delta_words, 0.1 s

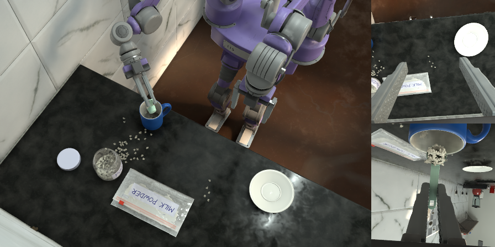R -98 1185 636, 40 46 -79, 89 0 45, 11. L 187 991 504, 0 100 0, 87 0 -49, 80. Camera 1346, 1 90 43, 100 -1 0

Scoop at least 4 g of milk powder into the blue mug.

R left 5 up 1 away 10 tipnear 12 tipright 7 close 11 L right 0
